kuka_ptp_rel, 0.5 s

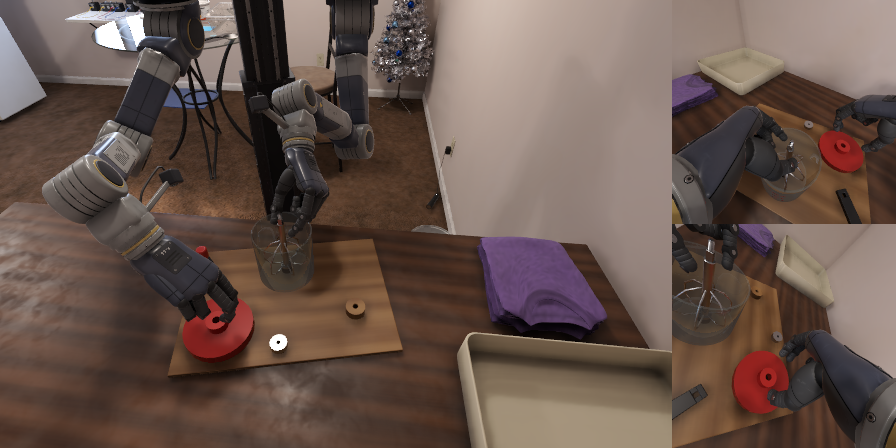R joints 29 62 -41 55 63 -79 -44, 645 -217 90, 0 0 -100, 64 77 0, 56, tips 15 12 124, 24 82 125, 6 82 125, -10 40 66, -21 39 59. L joints -16 34 -26 97 -12 -83 85, 547 -69 140, 32 -55 -77, -86 -51 0, 18, tips 15 -23 125, 15 -70 126, 7 -43 71, -10 -41 63, -21 -39 57. Torso joints 597. Base. Camera 1004 -111 556, -70 21 -68, 29 96 0

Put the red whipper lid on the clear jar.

R: GRIP(55.8)
L: PTP_REL {A1 0.21, A2 0.41, A3 0.30, A4 1.27, A5 0.43, A6 -1.46, A7 -0.76}
L: GRIP(20.4)
L: SET_thumb({thumb_x 0.0, thumb_y -0.6, thumb_z -0.9})
L: SET_index({index_x 0.4, index_y 0.5, index_z -1.0})
L: SET_middle({middle_x 0.1, middle_y -0.3, middle_z 2.6})
L: SET_ring({ring_x 0.1, ring_y 0.1, ring_z 2.5})
L: SET_little({little_x -0.2, little_y -0.1, little_z 0.9})
